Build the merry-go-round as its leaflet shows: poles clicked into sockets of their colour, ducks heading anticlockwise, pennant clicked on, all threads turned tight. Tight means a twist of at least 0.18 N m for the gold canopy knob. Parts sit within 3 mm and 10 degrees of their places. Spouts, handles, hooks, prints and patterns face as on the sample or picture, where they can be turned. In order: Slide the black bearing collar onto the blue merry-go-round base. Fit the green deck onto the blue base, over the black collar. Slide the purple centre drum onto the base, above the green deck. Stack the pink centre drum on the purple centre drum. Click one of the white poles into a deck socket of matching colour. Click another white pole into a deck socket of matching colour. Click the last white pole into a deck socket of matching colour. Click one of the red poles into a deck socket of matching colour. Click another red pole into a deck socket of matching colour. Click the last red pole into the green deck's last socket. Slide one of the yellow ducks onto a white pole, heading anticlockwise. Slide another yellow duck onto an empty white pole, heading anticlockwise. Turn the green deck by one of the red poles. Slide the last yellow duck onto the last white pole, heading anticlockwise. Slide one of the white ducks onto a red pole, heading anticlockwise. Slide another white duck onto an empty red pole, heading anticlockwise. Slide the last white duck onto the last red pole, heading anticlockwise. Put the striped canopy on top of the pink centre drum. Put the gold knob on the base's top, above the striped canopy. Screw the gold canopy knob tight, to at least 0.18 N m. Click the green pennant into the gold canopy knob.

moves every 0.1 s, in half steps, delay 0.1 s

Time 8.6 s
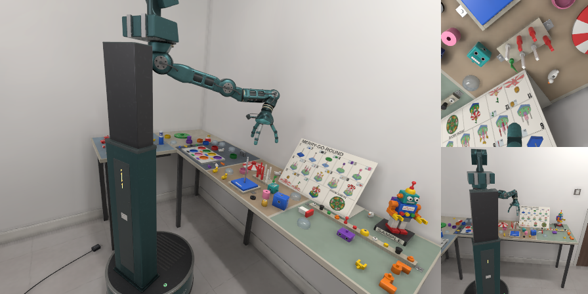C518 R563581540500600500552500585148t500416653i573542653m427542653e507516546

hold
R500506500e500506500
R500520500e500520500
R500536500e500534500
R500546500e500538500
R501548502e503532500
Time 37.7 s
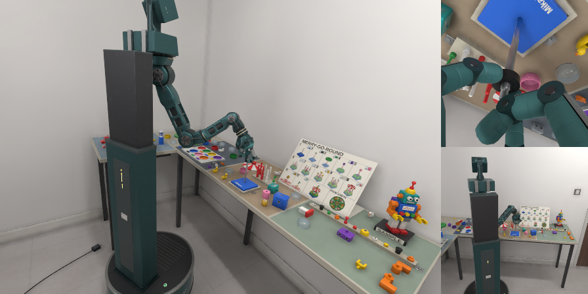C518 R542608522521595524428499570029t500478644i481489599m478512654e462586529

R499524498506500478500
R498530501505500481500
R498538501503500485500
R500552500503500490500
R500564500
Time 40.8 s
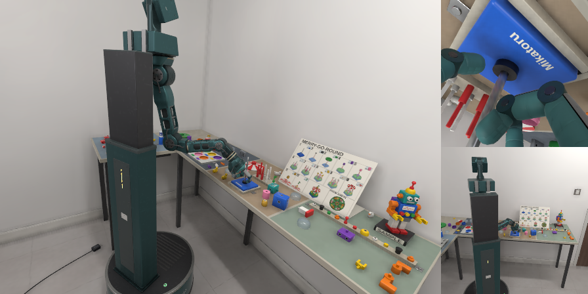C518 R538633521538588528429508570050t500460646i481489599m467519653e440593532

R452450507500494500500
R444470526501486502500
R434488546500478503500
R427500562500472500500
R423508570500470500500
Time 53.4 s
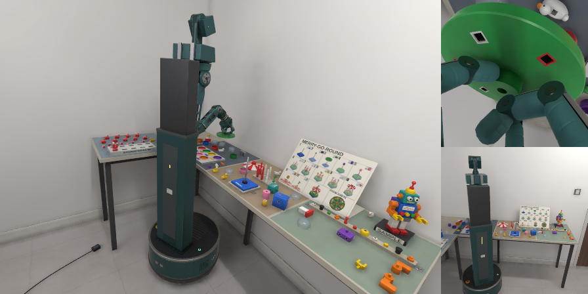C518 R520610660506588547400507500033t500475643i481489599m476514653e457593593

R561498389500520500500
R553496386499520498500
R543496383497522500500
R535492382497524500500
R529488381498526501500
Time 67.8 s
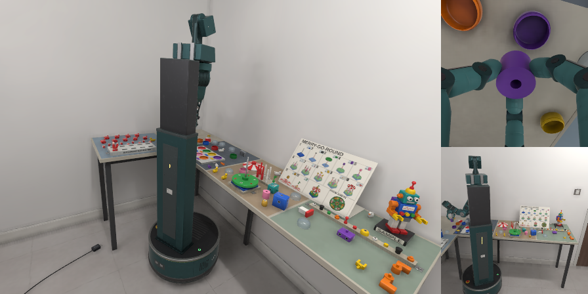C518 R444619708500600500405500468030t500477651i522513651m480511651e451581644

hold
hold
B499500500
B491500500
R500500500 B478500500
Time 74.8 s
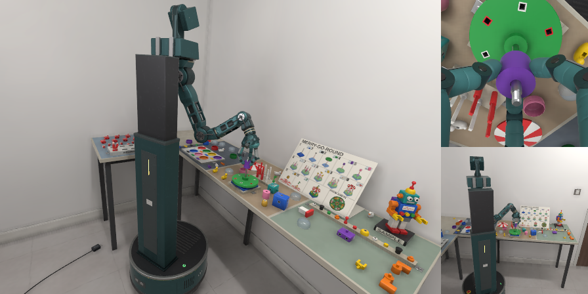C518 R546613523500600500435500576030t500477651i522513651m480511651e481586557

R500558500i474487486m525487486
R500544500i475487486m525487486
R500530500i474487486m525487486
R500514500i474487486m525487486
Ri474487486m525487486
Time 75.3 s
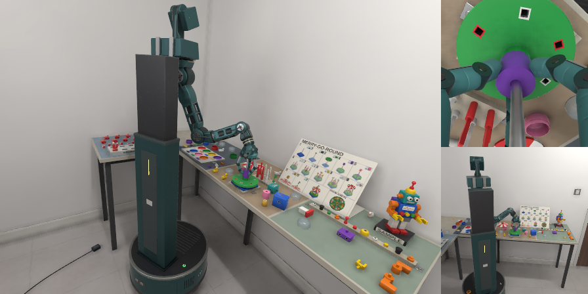C518 R546625523500600500435500576030t500477651i522513651m480511651e476588558

Ri474487486m525487486
Ri474487486m525487486
R500500500i474487486m525487486
Ri474487486m525487486
Rt500510496i486493494m513493494
R500502500t500500501i499500500m501500500
Rt500499500i501500500m499500500
Rt500499500i501501500m499501500
Rt500498499i501501500m499501500
Rt500498500i502501500m498501500
Rt500494500i505503500m494503500
hold
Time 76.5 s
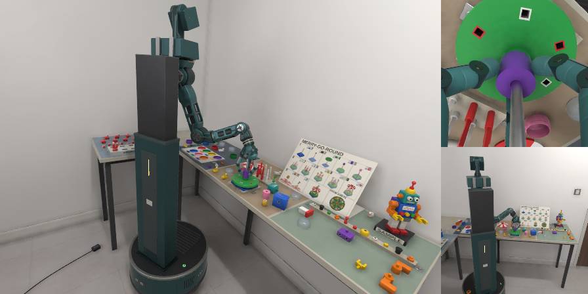C518 R546625523500600500435500576038t500474652i525514652m477513652e475588559

Rt500495500i503501500
hold
R500488500
R500468500
R500440500
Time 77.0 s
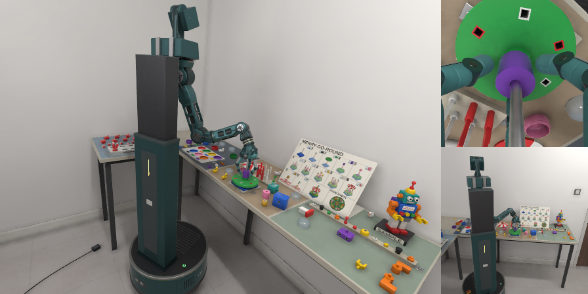C518 R546625523500600500435500576048t500468652i528516652m472516652e476588558

R500416500
R500402500
R503400500
R513418507501508502500
R529444518501518502500
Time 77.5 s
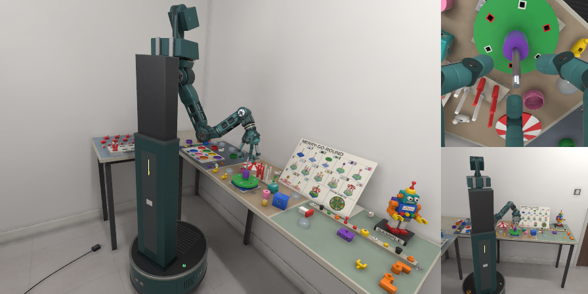C518 R546602523500600500435501576048t500468652i528516652m472516652e484584555

R549476530501526502500
R567504537500534500500
R573522539498538501500
R571526536498536501500
R558522529499530498500
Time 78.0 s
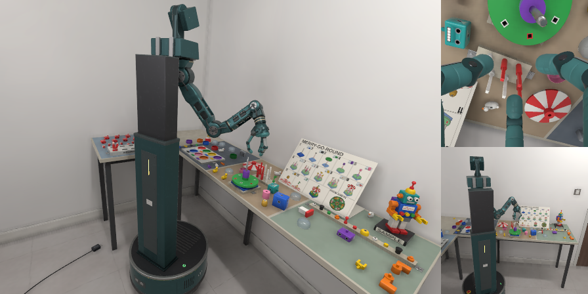C518 R562598532499600500461500592048t500468652i528516652m472516652e501574560

R542516521500522497500
R524510512500512497500
R509502505500504500500
R501500502
hold
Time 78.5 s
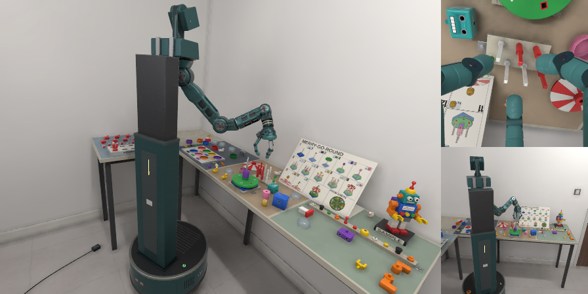C518 R570601536500600500474500597048t500468652i528516652m472516652e505570561

hold
B501500497
B504500487
B507500473
R502500499 B511500459
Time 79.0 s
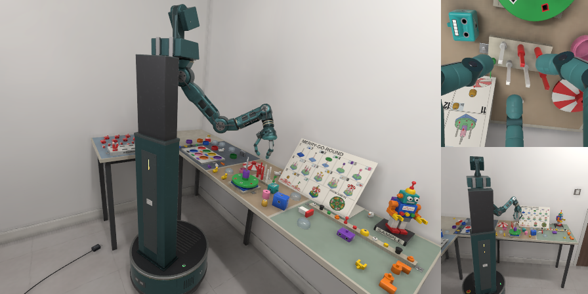C518 R570601534500600500476500597048t500468652i528516652m472516652e506570561

R502502499500502500500 B514499448
B517499438
R500500500 B519499432
R499500499 B520499428
B520499426
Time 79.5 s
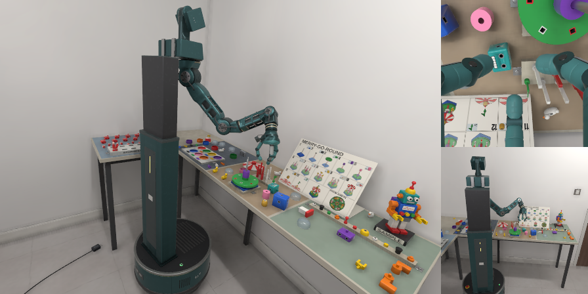C518 R567601509499600500502500600048t500468652i528516652m472516652e512570550

B520499427
B519499431
B517499438
B514499447
R500498500 B511499459
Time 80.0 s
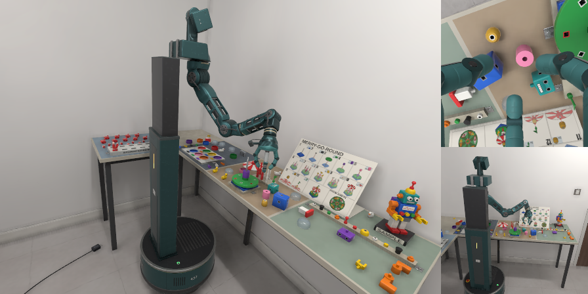C518 R558601485499600500526500596048t500468652i528516652m472516652e515570539

B508499472
R499498502 B504500486
R501500503
hold
hold
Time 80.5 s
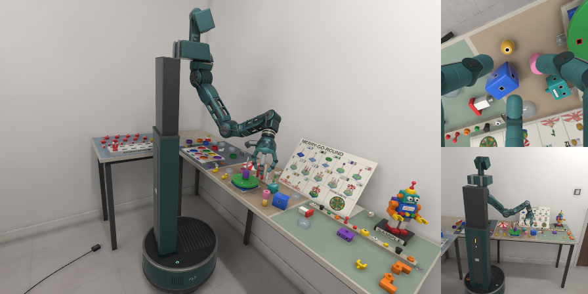C518 R556601481499600500532500595048t500468652i528516652m472516652e516570537

hold
R501504503
R511520512
R522540522500502500500
R534566537500504500500
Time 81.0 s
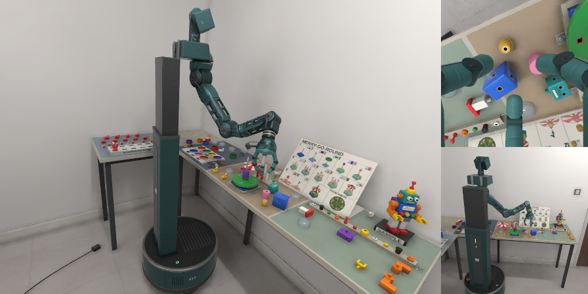C518 R558606483499600500532500595048t500468652i528516652m472516652e516571539

R545584547500506500500
R547590553500506500500
R544586549500506500500
R536570538
R525546526501502498500
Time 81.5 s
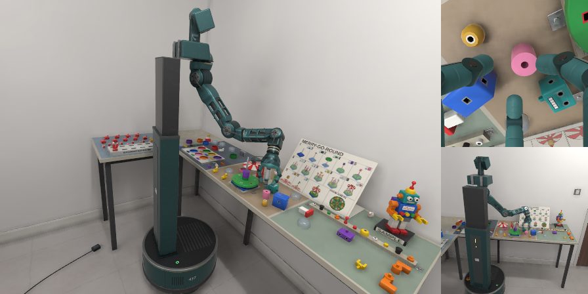C518 R569626495499600500536500593048t500468652i528516652m472516652e519572545

R512522513
hold
hold
hold
hold
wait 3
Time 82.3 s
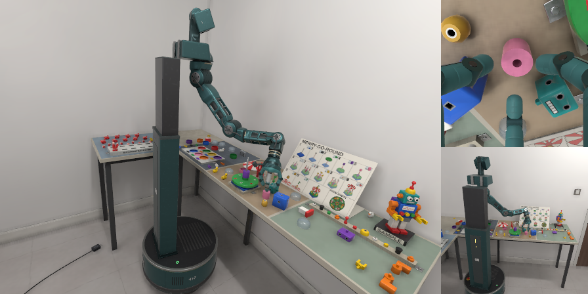C518 R571631497500600501537499593048t500468652i528516652m472516652e521571547

hold
R497514503498500499500
R496530505
R496536505
R499534502
R500528500
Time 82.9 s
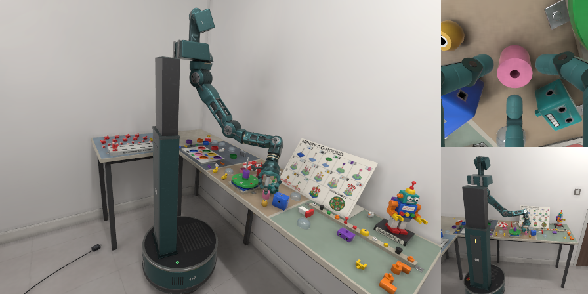C518 R571638498500600500537500593048t500468652i528516652m472516652e521572547

R500520500
hold
R500502500
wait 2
R500500500t500502500i499499500m502499500
R500502500t500507500i494496500m503498500
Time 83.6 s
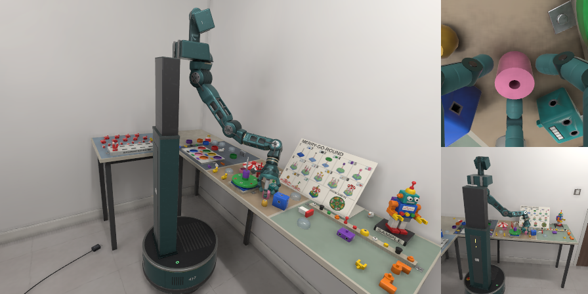C518 R571640498500600500537500593048t500468652i528516652m472516652e521571547

Rt500504500i492495500
Rt500504500i497498500m503498500
Rt500504500i496498500m503498500
R500498500m503498500
R500484500m504498500
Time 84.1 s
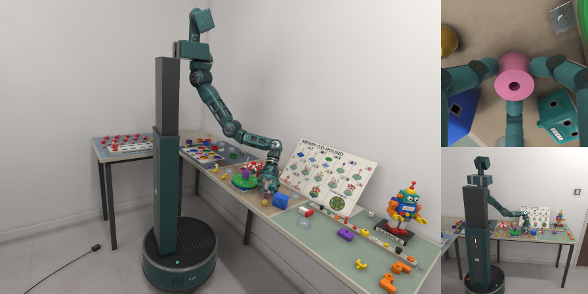C518 R571641498500600500537500593036t500475652i522513652m476514652e521571547

R499468502t500503499i495497498m506497498
R500458506t500512495i485491493m515491493
R500454513500498500500t500519491i476486486m524486486
R501460515500496500500t500520490i475486485m525485485
R503472516
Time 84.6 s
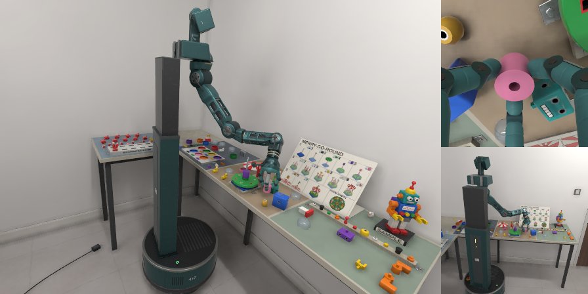C518 R571631500500600500536500593031t500477652i520512652m478513651e520573548

R502486511
Rm524486486
hold
hold
hold
R500492500e500492500
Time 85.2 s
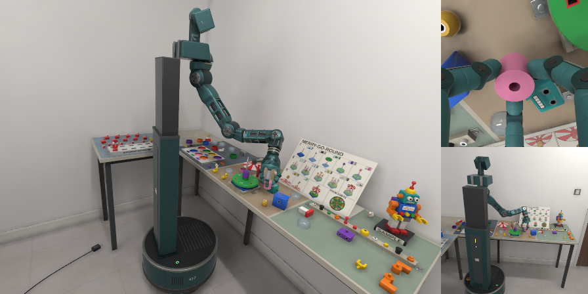C518 R571628501500600500535500594031t500477651i520511651m478513651e519574550

R500478500e500478500
R500462500e500464500
R498450499e500458500
R498448499e500458500
R500456500e500460500
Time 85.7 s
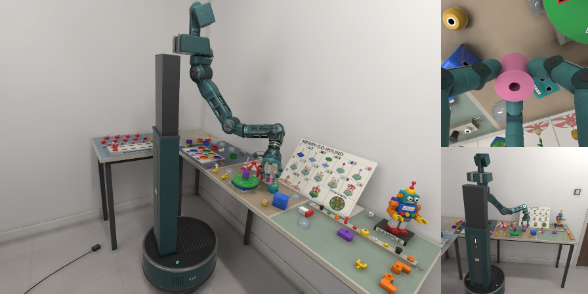C518 R571618501500600500535500594031t500477651i520511651m478513651e519565549

R500462500e500460500
R500462500e500460500
R500460500e500460500
R500460500e500460500
R500460500e500460500
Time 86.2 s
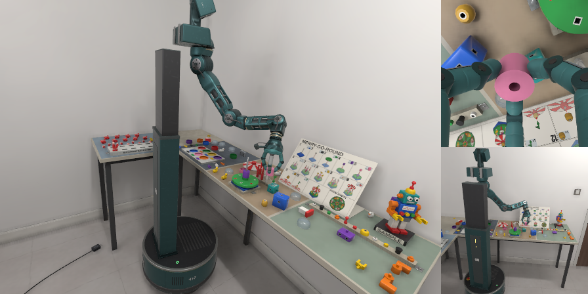C518 R571607501500600500535500594031t500477651i520511651m478513651e519554549

R500466500e500460500
R500480500e499468502
hold
hold
hold
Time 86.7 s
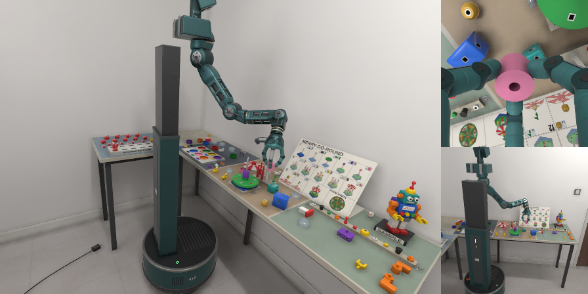C518 R571602501500600500535500594031t500477651i520511651m478513651e519547549

hold
hold
R487492512500494500500
R472484524500488500500
R457474538500484500500
R446466547500480500500
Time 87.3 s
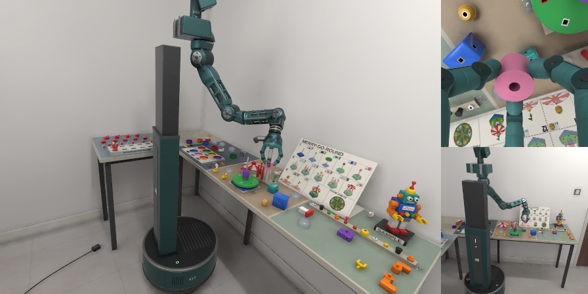C518 R568601504500600500531500595031t500477651i520511651m478513651e516551552

R435464554500474500500
R432462557500472500500
R437468554499476502500
R446478547501478503500
R458494534502484501500
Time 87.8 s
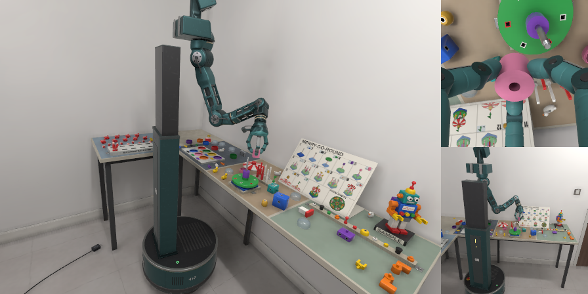C518 R552591518501600499509501600031t500477651i520511651m478513651e499562562

R473506522502488501500
R487508512
hold
hold
hold
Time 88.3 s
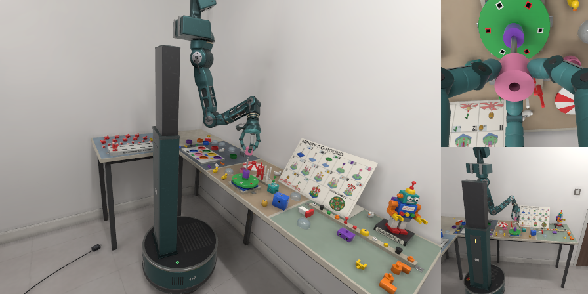C518 R545592524500600500500500600031t500477651i520511651m478513651e492565566

hold
R499510497
R497522497
R498524499
R500520500
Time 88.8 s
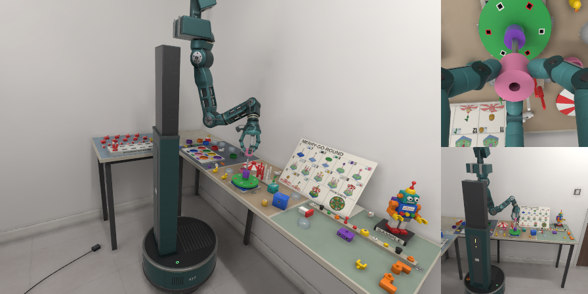C518 R545594523500600500500500600031t500477651i520511651m478513651e491565566

R500526500
R500538500
R500550500
R500560500
R500560500
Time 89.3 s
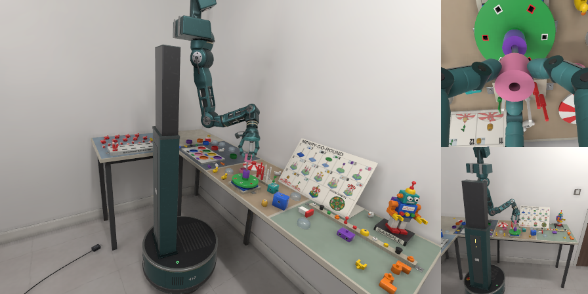C518 R545603523500600500500500600031t500477651i520512651m478513651e488566567

R500554500
R500540500
R500526500
R500514500
hold
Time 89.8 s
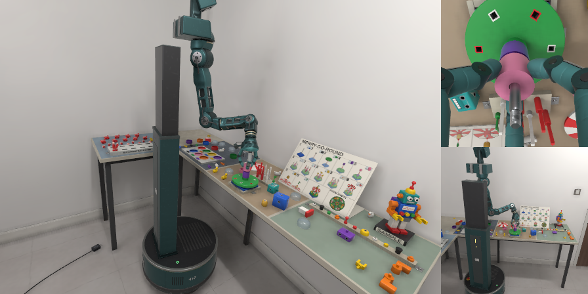C518 R545616523500600500500500600031t500477651i520512651m478513651e486566569

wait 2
Rt500510496i487493494m513492494
R500502500t500499500i499500500m501500500
Ri501500500m499500500
Rt500499500i501501500m499501500
Rt500499500i501501500m499501500
Rt500498500i502501500m498501500
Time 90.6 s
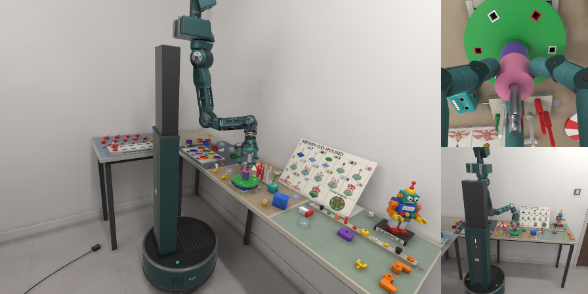C518 R545617523500600500500500600035t500475652i522513652m476514652e486566569

Rt500494500i506503500m496503500
hold
R498492499
R500474500t500498501
R500456500m500500501
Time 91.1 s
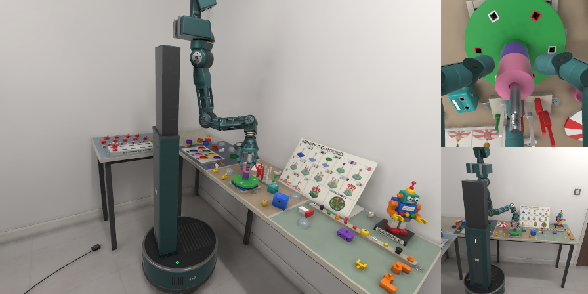C518 R545616523500600500500500600047t500469652i527516652m472516652e486566569

R500442500
R500442500
R500452500
R500468500
hold
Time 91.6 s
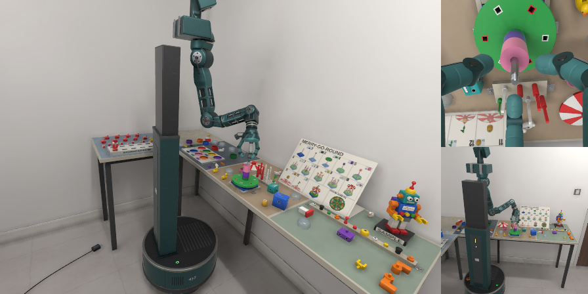C518 R545602523500600500500500600048t500468653i528516652m472516653e488566568

hold
hold
hold
R511484506499494502500t500506500i497498501m505497500
R523470512499488502500t500511500i492495501m510494500
R540476518500480500500t500513500i490494501m511494500
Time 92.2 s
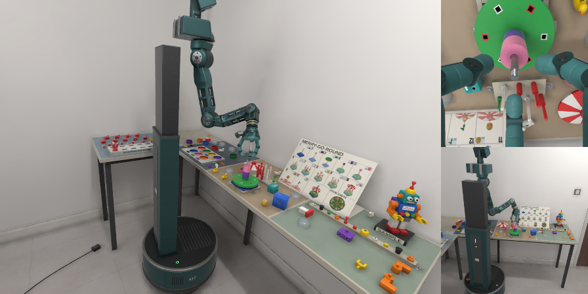C518 R545600523500600500498500600046t500469653i528516652m473516653e489565567

R553492523500472500500t500506500i489494500m507496500
R565514527500464500500t500506499i494497499m506497499
R571534527500460500500i496498498m504498498
R572550525501460498500t500510496i489494494m512493494
R567560526501462498500t500501499i497498499m503498499
